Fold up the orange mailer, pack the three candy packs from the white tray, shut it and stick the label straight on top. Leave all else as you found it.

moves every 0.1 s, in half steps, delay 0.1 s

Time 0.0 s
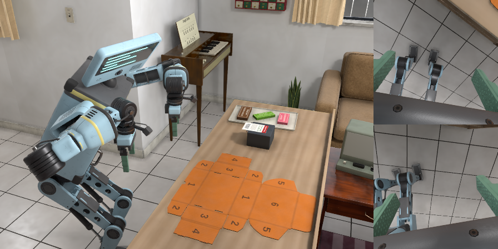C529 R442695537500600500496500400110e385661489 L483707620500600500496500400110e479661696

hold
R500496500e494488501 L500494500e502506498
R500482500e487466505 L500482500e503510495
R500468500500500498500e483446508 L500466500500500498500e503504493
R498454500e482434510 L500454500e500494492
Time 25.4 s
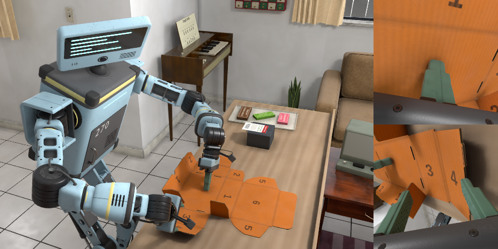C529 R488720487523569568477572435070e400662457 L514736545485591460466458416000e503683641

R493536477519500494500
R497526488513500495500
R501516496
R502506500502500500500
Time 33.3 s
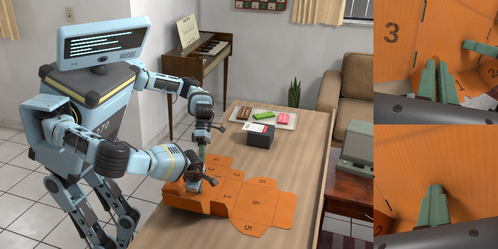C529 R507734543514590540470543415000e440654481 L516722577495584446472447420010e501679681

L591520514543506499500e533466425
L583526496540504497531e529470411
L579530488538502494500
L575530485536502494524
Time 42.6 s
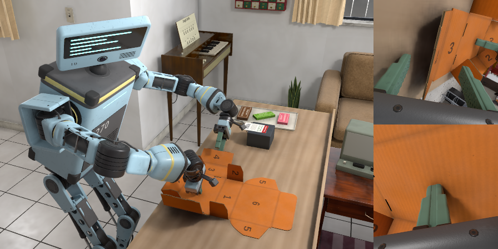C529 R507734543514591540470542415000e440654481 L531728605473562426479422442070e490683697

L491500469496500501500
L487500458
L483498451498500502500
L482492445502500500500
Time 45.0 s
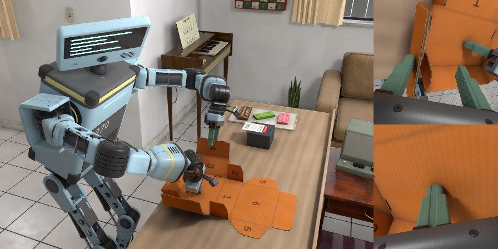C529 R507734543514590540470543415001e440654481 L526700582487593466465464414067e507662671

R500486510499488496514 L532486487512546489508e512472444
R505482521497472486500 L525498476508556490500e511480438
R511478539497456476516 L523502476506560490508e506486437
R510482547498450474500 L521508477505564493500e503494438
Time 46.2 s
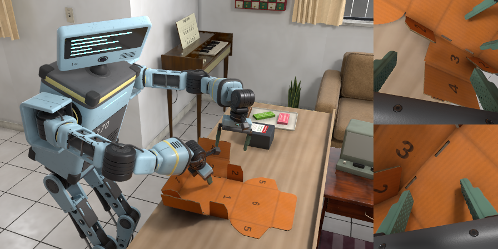C529 R513729562520583552571524433076e444663486 L542703569483599501403483516108e506655629

R507508521499452467509e502526508 L515586476501530496500
R506508519498458472500 L509590486500514498500
R505506515497466478500 L504578491
R504516507499480486500 L499560496500500500500
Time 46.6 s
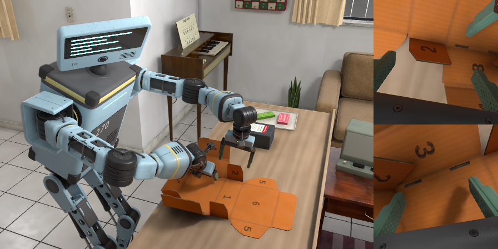C529 R514730566521579557592504461090e444668488 L544721565486599505407485534108e502663620

R500530502 L498540498
R500534500 L498520500
R498532500
R498534500
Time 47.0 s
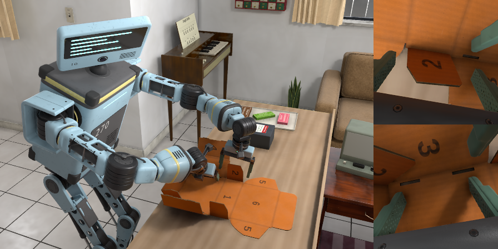C529 R515733567521578559594500466090e444672489 L543728564486599505407486534108e502666620

hold
hold
hold
hold
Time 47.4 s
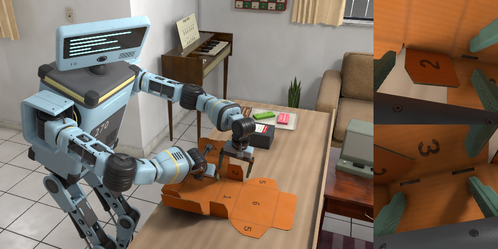C529 R515733567521577560594500466090e443672489 L543728564486599505407485534108e502666620

R498536500
L506500499
L508500500
hold
L504500499
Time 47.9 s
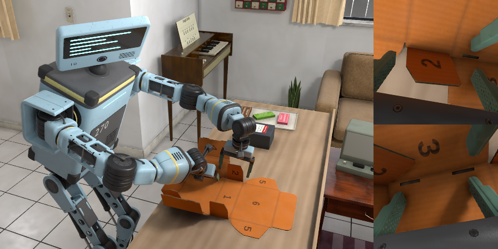C529 R515733567521577560594500466090e443672489 L544728564486599505407485534108e502666619

hold
hold
L496502501500500502500
L489504505
L485504505
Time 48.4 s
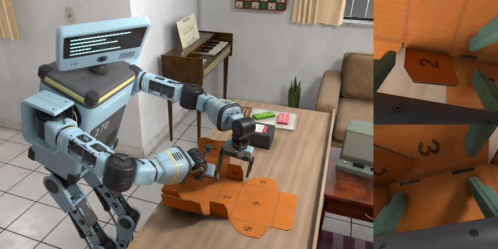C529 R515733567521577560594500466090e443672488 L542728565486599505407485534108e502666621

L487502507500498502500e511496522
L491496504500500502500
L491488504
L485482505
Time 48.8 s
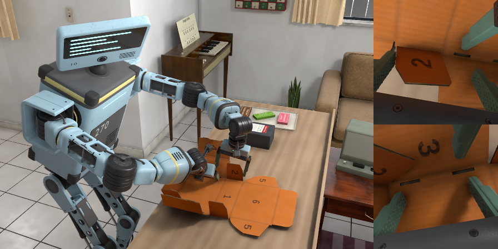C529 R515733567521577560594500466090e443672488 L540726565486599505407485534109e504665626

L481480506500502502500
L473478508
L468478511504502507500
L460480515505504511500
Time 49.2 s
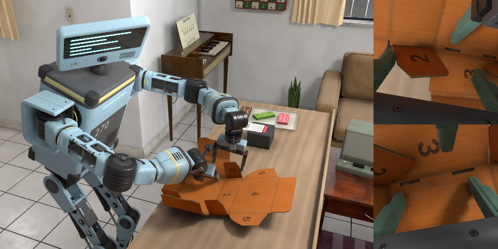C529 R515733567521577560594500466090e443672488 L536720567487599504407487535109e506663632

L454484516505504513500
L449490518505504513500
L447498518503504514500
L447508518503504514500
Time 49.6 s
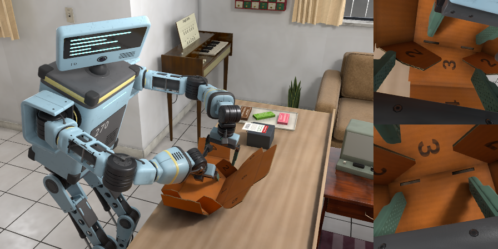C529 R515733567521577560594500466090e443672489 L526715570483598506409482536108e508662638

L451516517
L456520514505504511500
L466522512e500510510
L481520506
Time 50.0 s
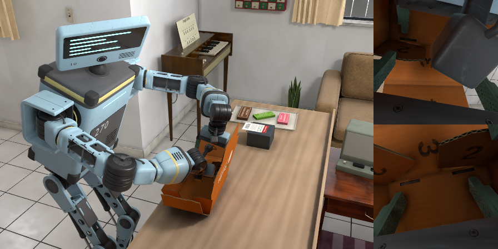C529 R515733567521577560594500466090e443672489 L516716573481598507410479538108e508664643

L494518501502502510500
hold
L500516500
L498516500501502506500
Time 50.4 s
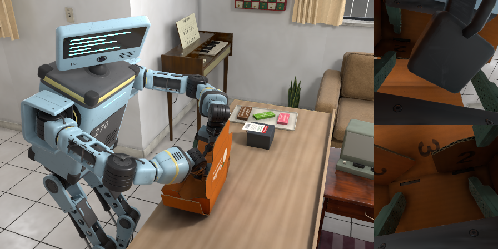C529 R515733567521577560594500466090e443672489 L516716573480598507410479538108e508664644

L488518503500502500500
L481520506498502492497
L483524506495502487500
L491524504493502485492
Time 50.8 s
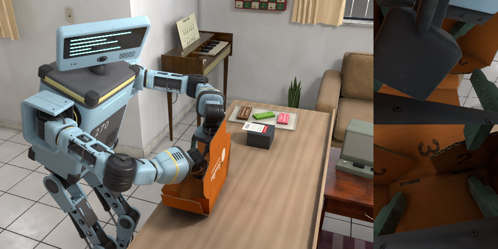C529 R515733567521577560594500466090e443672488 L514717574489599503408489538105e509665648

L496520501
L505522497502500502487
L511522493503498503500
R498532500 L513522493500498502487
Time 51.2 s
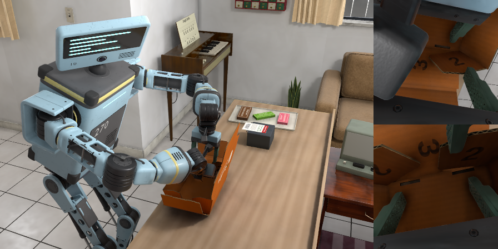C529 R515733567521577560594500466090e443672489 L514717573492600503408491538077e509665648

R498518500 L517522494500496502500
R495500497495500503489 L515520493500494498484
R484470483e493464479 L519522494498492492500
R474442465497504503484 L517518492498492490489
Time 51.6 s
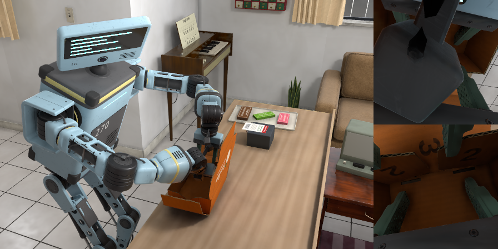C529 R513731566520579558594501466079e443669487 L517718572494600501407494535054e509665647

R468434450492516512500 L511518495499494494500
R465444446487530525487 L507516496
R470454447485542532500 L504516499500498500500
R472464449483548534492e489428488
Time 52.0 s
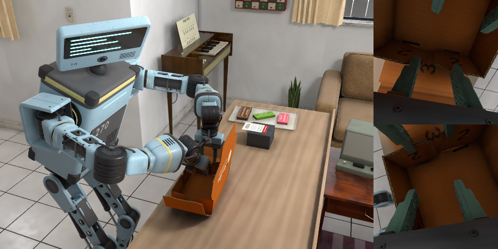C529 R506718554519586547584511447052e438654479 L518719571498600500406498533044e509665647

R476468448481554533500e493428497
R479472449478556531493e497436505
R479476451477556528500e498442509
R479478449477558528493e498448511
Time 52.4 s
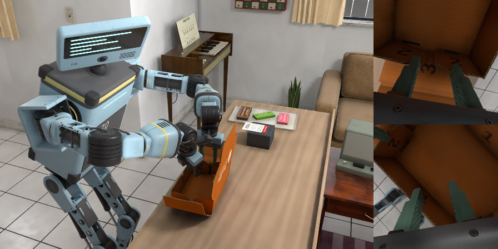C529 R499710542512597523546515413031e437640479 L518719571498600500406498533044e509665647

R479474441479560527500e493450508
R475472434485558524494
R472472422500550516500
R473474414514542509495
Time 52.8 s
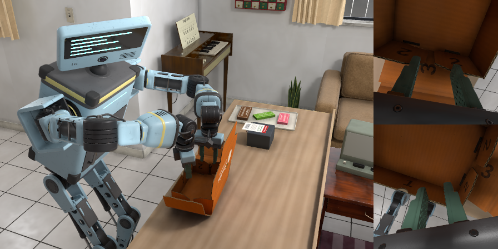C529 R494704528504599512509512401024e432632476 L518719571498600500406498533044e509665647

R472478412524536505500
R475478413527532502495e417516441
R477478413529530500500e417516449
R479478415526530498496
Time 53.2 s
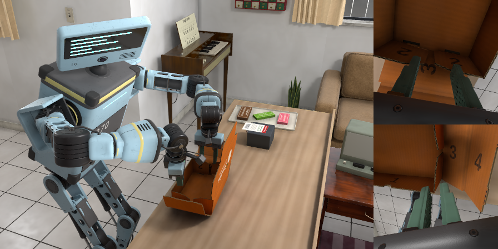C529 R489699509508595530483531407014e413635463 L518719571498600500405498533044e509665647

R482482426522526499500
R485486442518522498500
R493492467510512500500
hold
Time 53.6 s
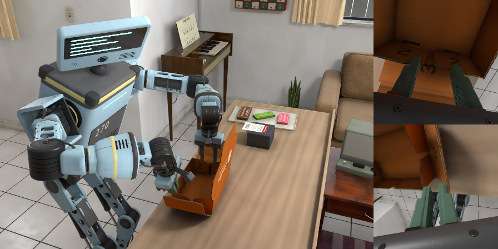C529 R485695496515590541469544416010e402639458 L518719571498600500405498532044e509665647

R502502500500500500500
hold
hold
L500518500504498509495
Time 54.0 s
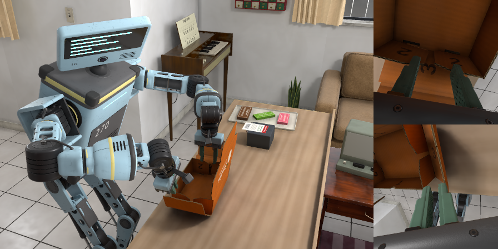C529 R485695496515590541469544416010e401639458 L518719571498600500405498532044e509665647

L498518500506496517500
L498518500505498513500
hold
hold
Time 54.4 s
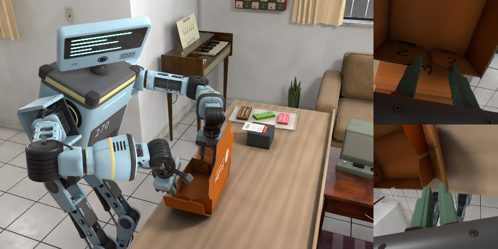C529 R485695496515590541469544415010e401639458 L517719571490599503405490531038e508666645

R509514484514498497497
R513528466527498492500
R514542460536498488497
R515548468542498485500
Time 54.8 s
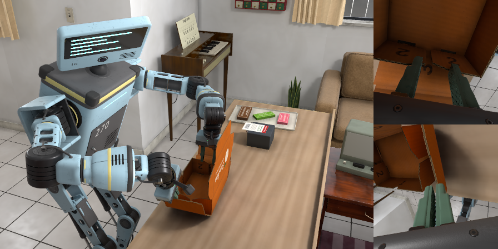C529 R487700491519580557473560424000e400647456 L517719571490599503405490531038e508666645

R517556486538500485500e504554499
R518558508530502487500e513546503
R518556527519500494500
R516552535510500498500
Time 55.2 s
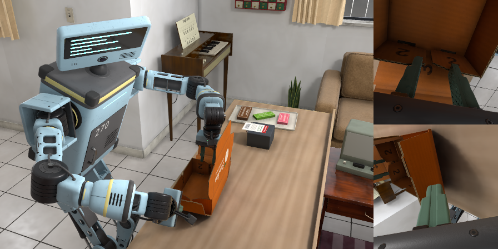C529 R491714493525562574479578441000e402658457 L517719571490599503405490531038e508666645

R514544534
R510532528502500498510
R512518528502500500508
R512504528500500500520
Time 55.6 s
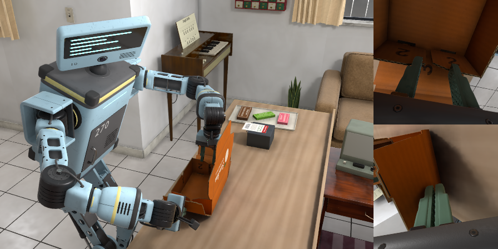C529 R493719499525561575480579443010e405662458 L517720571490599503405490531038e508666645

R514494534498500500500
R515486538498500500533
R515486540495500503500e517478504
R515490540491500504540
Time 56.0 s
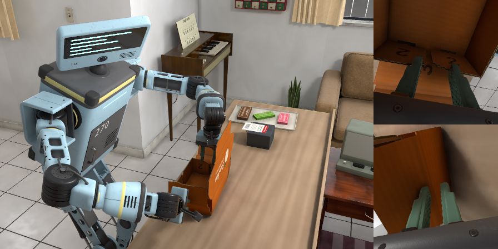C529 R496717507525563574479578441030e408660459 L517720571490599503405490531038e508666645

R517490539486502503528
R517490539484502503522
R517492539484504502500
R519496539483508498507
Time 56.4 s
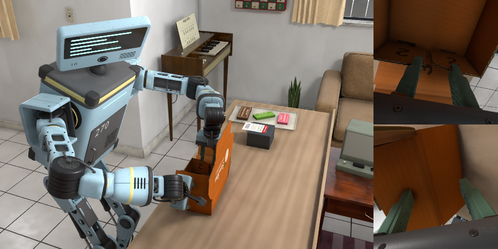C529 R499715516526572564476569432073e413654461 L517719571490599503405490531038e508666645

R520500534479508498500e523456513
R520504533475508497500
R516510525469508499500
R509516514465508500500
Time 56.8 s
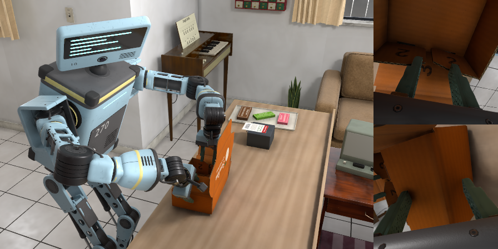C529 R502715522530582549473557422073e419644465 L517719571490599503405490531038e508666645

R510518508461508498500
R509520504461508498500e544452541
R508522500461508498500e536476533
R507524496460506497495e535496529
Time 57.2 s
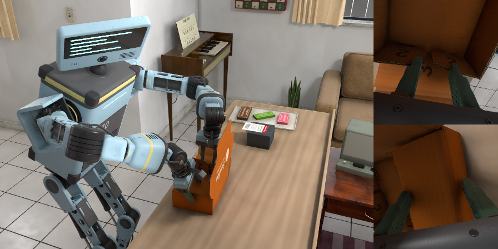C529 R503719523534592522469532411073e428634472 L517720571490599503405490531038e508666645

R507522494460504497500e532508524
R507522494460504497494e538508531
R506524489460504495494e536506531
R505522485461502492500e530514526
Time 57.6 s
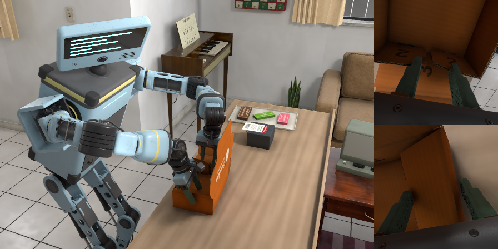C529 R504724521538592489467502406062e435635479 L517719571490599503405490531038e508666645

R502522479462500494494e528516525
R499520476462498496500e525522521
R495516470463498498494e520524516
R495510470467500499500e515524511
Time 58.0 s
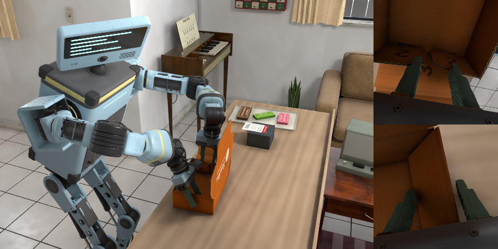C529 R504728516542584465468477408051e440640483 L517719571490599503405490531038e508666645

R497504476479500498494e504516501
R496504482489498498500
R497500488496500499494
hold
